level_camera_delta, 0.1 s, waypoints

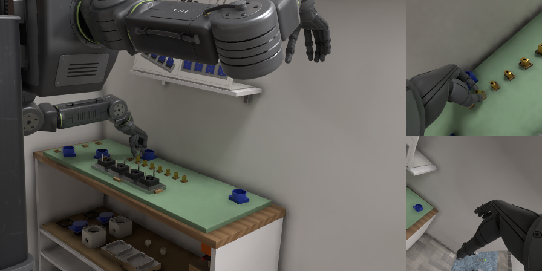R 214 95 1028, 0 100 0, 68 0 74, 81, tips 13 -10 103, 18 89 104, 3 90 105, -11 90 102, -24 88 86. L -194 504 1564, 0 100 0, -66 0 -75, 2, tips 13 -29 104, 14 -50 105, 6 -37 58, -8 -34 51, -18 -33 46. Base. Camera 550, 2 26 97, 100 -6 0

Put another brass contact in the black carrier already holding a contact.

R499500501500500500500 L495480495500500500498t501496499i500503499m500500501r500500500l500500500 B500500500
